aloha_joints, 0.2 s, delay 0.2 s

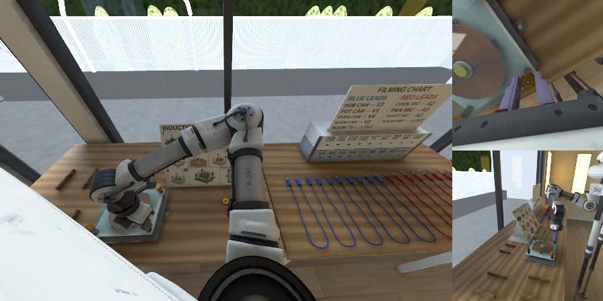R joints -17 107 -97 127 -80 75 134, 310 377 100, 0 -1 -100, 12 -99 1, 25. Torso joints 675. Base. Camera 245 36 632, 66 32 -68, 44 -90 0
[-0.300, 1.867, -1.699, 2.212, -1.395, 1.304, 2.346, 0.23, 0.675, 0.000, 0.000, 0.000]

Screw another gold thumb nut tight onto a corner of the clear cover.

[-0.301, 1.876, -1.704, 2.212, -1.389, 1.293, 2.471, 0.19, 0.675, 0.000, 0.000, 0.000]
